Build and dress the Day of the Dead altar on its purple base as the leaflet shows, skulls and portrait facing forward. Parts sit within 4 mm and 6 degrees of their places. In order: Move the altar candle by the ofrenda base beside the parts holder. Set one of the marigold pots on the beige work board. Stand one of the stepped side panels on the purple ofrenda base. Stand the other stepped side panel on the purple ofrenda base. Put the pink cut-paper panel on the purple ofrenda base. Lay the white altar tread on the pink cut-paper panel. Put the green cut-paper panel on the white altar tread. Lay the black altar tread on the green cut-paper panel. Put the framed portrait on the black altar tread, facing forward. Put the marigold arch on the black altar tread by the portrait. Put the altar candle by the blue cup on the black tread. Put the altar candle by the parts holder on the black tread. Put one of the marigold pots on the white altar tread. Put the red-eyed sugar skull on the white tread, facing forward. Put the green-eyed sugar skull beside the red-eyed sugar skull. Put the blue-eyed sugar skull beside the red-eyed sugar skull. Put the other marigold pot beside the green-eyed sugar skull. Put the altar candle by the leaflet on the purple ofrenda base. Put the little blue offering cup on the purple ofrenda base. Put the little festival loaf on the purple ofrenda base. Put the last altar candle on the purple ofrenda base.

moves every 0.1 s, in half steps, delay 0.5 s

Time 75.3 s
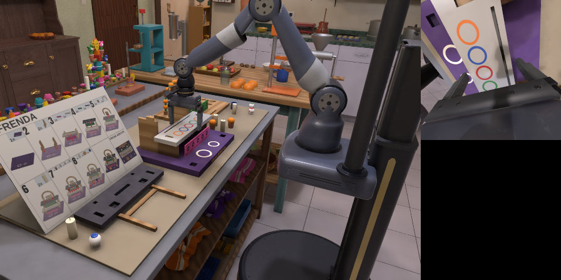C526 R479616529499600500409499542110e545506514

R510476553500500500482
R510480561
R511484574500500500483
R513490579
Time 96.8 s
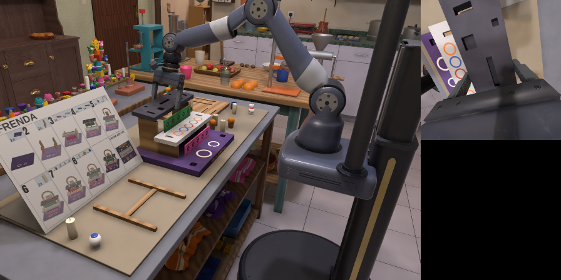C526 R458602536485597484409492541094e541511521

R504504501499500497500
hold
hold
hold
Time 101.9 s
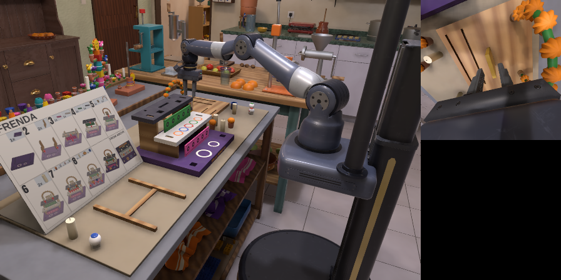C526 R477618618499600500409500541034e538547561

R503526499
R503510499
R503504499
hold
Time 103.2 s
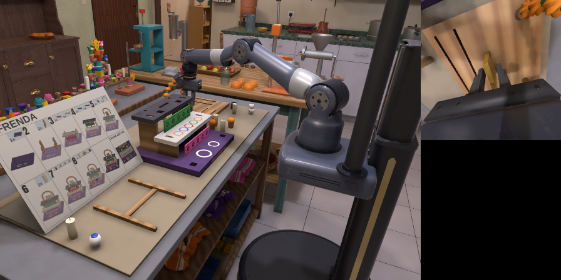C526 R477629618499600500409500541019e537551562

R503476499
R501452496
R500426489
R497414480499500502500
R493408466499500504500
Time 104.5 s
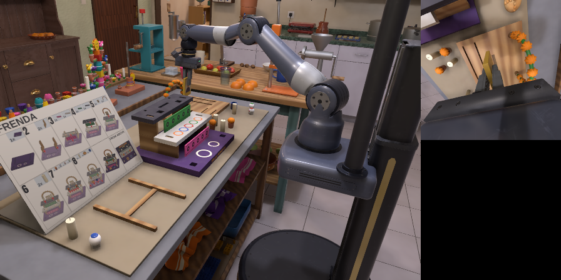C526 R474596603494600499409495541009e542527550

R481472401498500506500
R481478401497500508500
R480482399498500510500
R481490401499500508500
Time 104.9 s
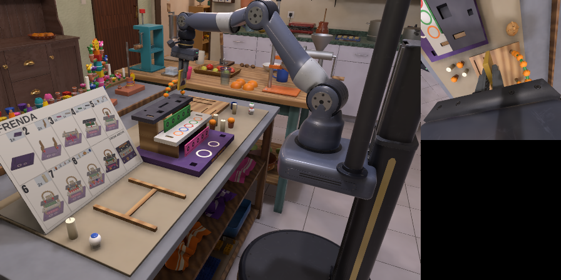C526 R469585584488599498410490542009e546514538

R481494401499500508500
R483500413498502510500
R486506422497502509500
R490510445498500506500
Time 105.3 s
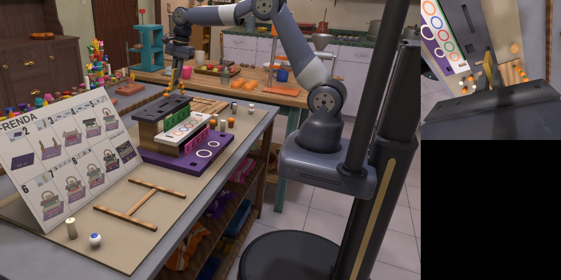C526 R465580562483598497410486542009e549506527

R493512466499500504500
R497510484499500504500
R501506496
R502502501
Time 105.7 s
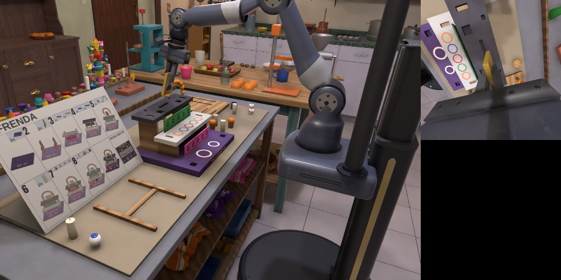C526 R461581542476597496412480543009e552502518

hold
hold
hold
hold
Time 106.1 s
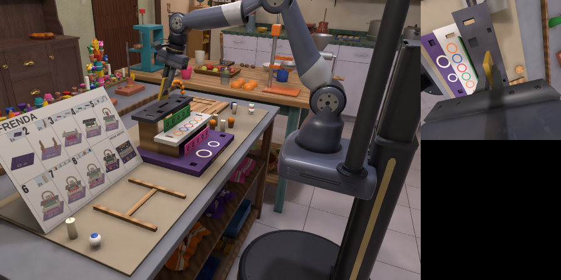C526 R459583537474596496412478543009e552501516

hold
R504500501
hold
R504498501
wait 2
R502498501
hold
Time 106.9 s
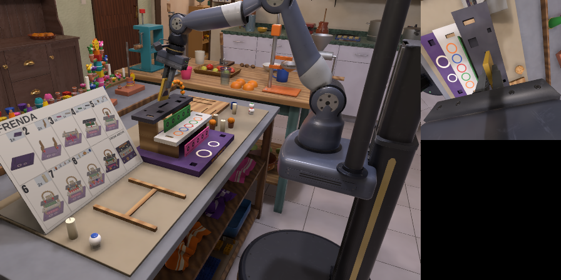C526 R459584537474597496412479543009e552501517

hold
R502510501
R502520501
R502518501
R502512501
R504506506
R505500508
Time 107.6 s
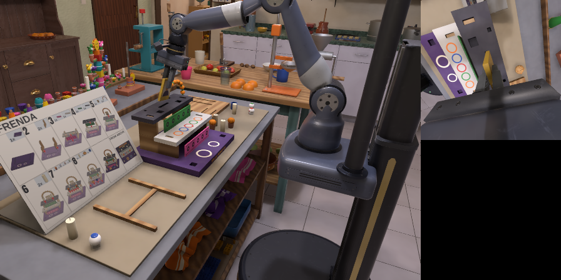C526 R460585538474597496412479543009e551501517

R509498505
R509500499501500498500
R501504498502500488500
R490508498505498476500
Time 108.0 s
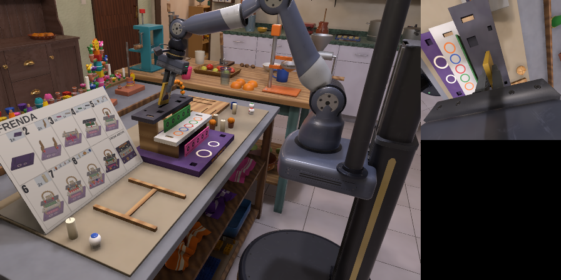C526 R460588538474597496412479543009e551502517

R484516496504498467500
R484516496505498468500
R491510497503500480500
hold
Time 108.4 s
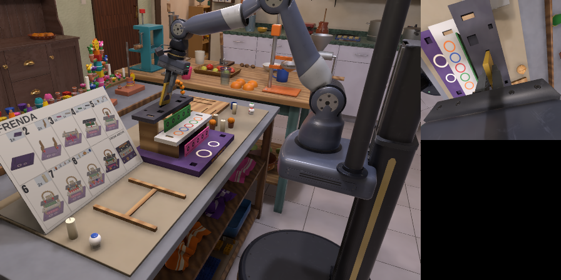C526 R460588538477597496412481543009e550503517

hold
hold
hold
R502498501500500500521
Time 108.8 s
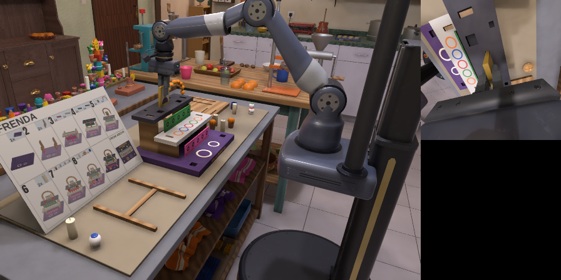C526 R457592537499600499409499542009e537513518

hold
hold
hold
hold
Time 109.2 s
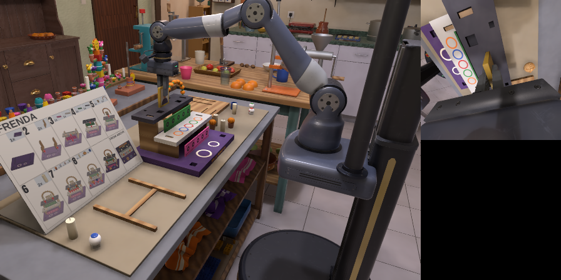C526 R457592537499600499409499542009e537513518

hold
hold
hold
R503470503
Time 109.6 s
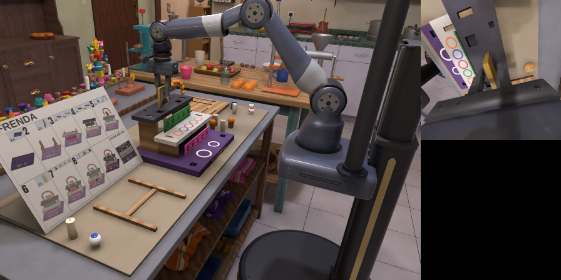C526 R457592537499600499409499542030e537513518

R504442508501500503500
R506436524504500506500
R509450546505500510500
R511468574505500515500
R514484597508500518505
R513498609508500518500
R511508609507500515506
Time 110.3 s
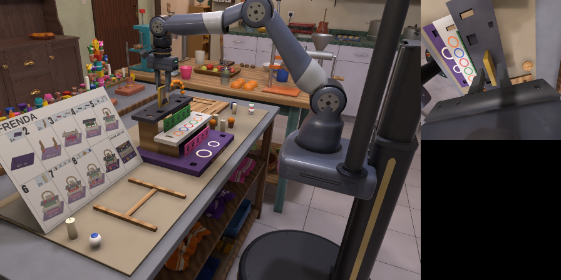C526 R457584539497600500409497542030e540511518

R506516611507500515500
R504518610508500514504
R503520608508500514500
R501524607508500514505
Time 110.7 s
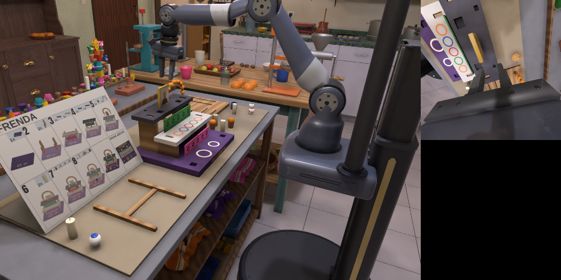C526 R459578556486599505410485541035e545508524

R499524606507500515500
R497524606507500515504
R496522605507500515500
R492524604509500516500
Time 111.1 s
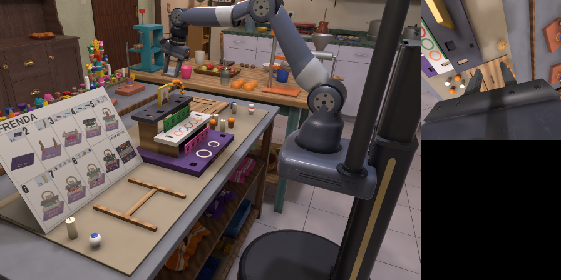C526 R459583584474596511413472540043e546512535

R493524595509500516500
R494524581508500514500
R493522559507502511500
R496518535505502508500
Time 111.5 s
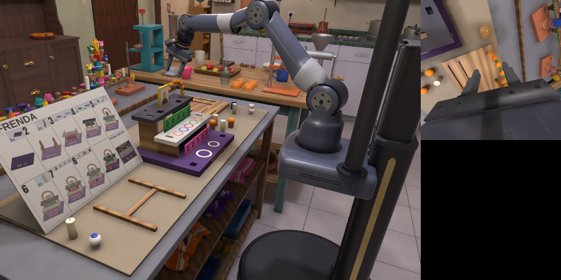C526 R459588604465593515416462538052e545520546

R498510516502500505500
R501506503
R501502498
hold
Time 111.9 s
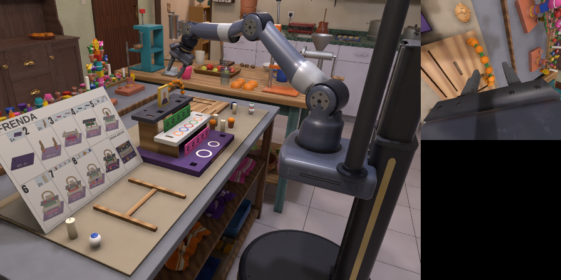C526 R457593624456587520420452536052e544531556

hold
hold
hold
hold
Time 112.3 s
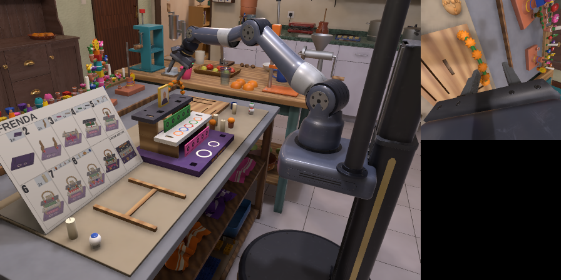C526 R456596628453586521422449535052e544533557

R501498498
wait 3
R501520498
R501540498
R501544498
R501534498499500502495
R503522499
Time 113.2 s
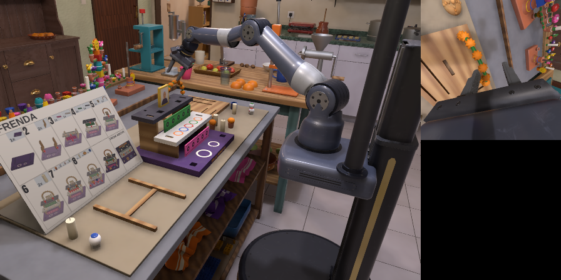C526 R456596628453586521422449535052e543533557

R503510499500500500495
R503504499500500500495
hold
R503498499500500500495
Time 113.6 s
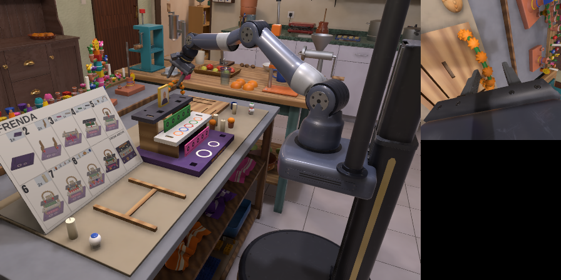C526 R455605627453586521422449536052e543535558

hold
R501498498500500500495
hold
R502498501500500500495
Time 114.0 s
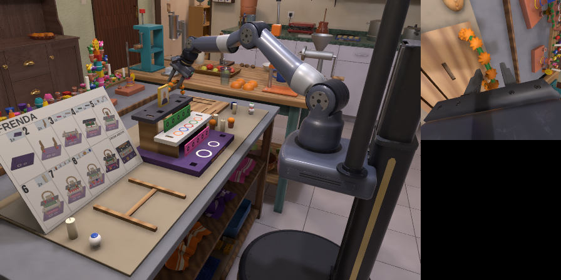C526 R456607627453586521422449536042e542536558

hold
R503498499500500500495
R501498498
R501498498500500500495
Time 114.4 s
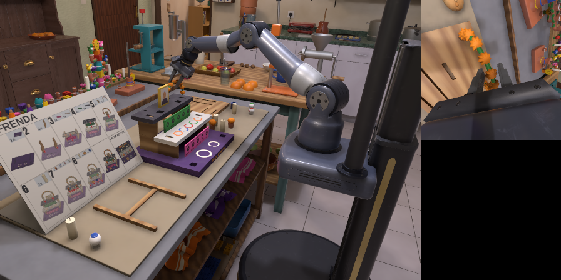C526 R456607627453586520422449536032e542536558

hold
R503498499500500500495
hold
R503498499500500500495
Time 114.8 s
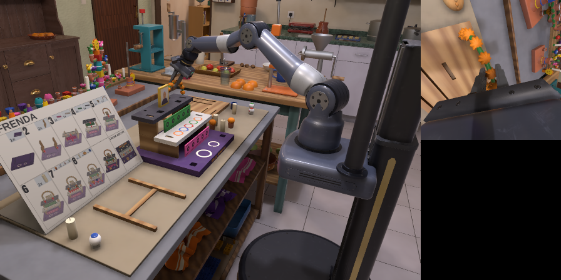C526 R456606627453586520422449536022e542536558

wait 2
R501478498
R501456498
R501448498
R501454492
R500450470
R498440446
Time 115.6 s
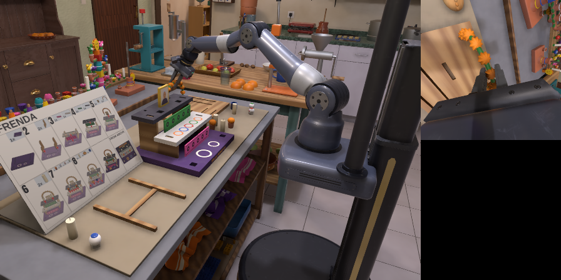C526 R456606627453586520422449536020e543535558

R495434426
R495436415
R494438406
R495440404
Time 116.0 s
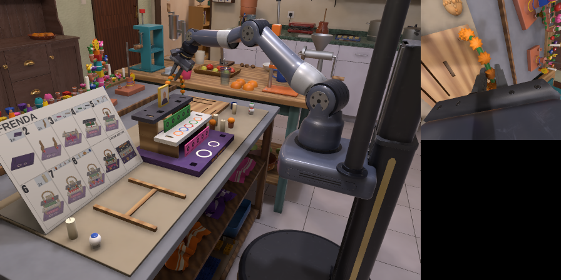C526 R455596626453586520422449536020e544530555

R493444404
R495450404
R494452400
R495456398
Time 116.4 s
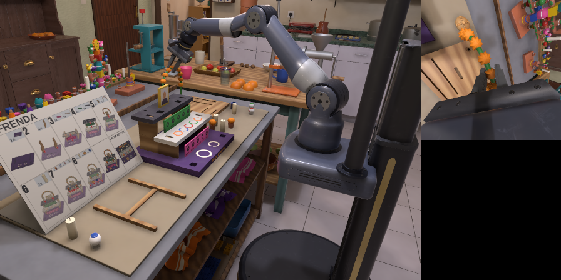C526 R454582609453586521422449536020e547516543

R493464397
R492466393
R494474395
R494480395501500498500
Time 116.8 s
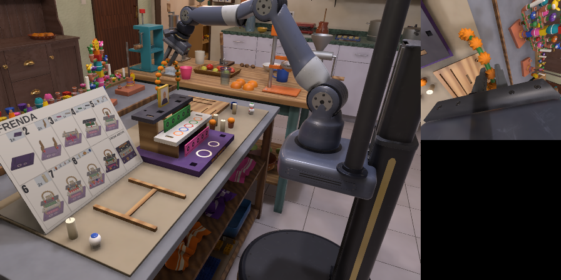C526 R453571588453586521422449536020e552505531

R495488404
R495494415
R496504437
R499510461
